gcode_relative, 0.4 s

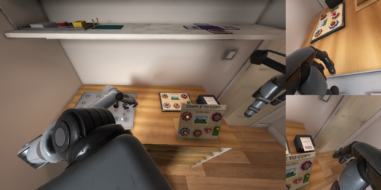R 505 13 390, 0 0 -100, 100 0 0, 96, tips 17 -13 122, 29 106 123, 6 107 125, -18 107 121. L 289 487 45, 1 1 -100, -99 17 -1, 13, tips 17 -26 108, 26 -67 110, 6 -44 75, -13 -40 67. Base. Head 54 44. Camera 98 66 624, 42 58 -70, 81 -59 0

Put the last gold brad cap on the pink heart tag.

T2 G91 G1 X-52.0 Y14.6 Z-13.7 A0.2 B0.2 C-2.8 S13.6
